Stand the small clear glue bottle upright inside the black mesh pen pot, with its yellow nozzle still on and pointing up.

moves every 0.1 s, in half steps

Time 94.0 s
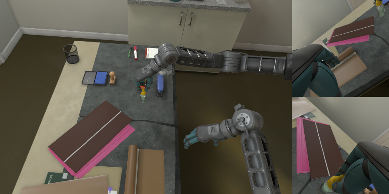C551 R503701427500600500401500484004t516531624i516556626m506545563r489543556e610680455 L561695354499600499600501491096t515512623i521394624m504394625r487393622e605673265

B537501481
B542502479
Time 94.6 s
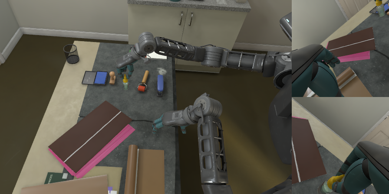C551 R479701448500600500400500495004t516531624i516556626m506545563r489543556e590680464 L529695370499600499598501481096t515512623i521394624m504394625r487393622e566673276

B563508469
B566511468
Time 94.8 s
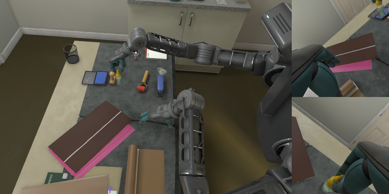C551 R469701457500600500400500499004t516531624i516556626m506545563r489543556e581680468 L515695377499600500597501476096t515512623i521394624m504394625r487393622e548673281

B569513467
B571514466
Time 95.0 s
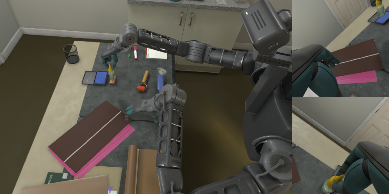C551 R459701466500600499400500504004t516531624i516556626m506545563r489543556e571680471 L500695383499600499596501471096t515512623i521394624m504394625r487393622e529673286

B571516465
B571519464
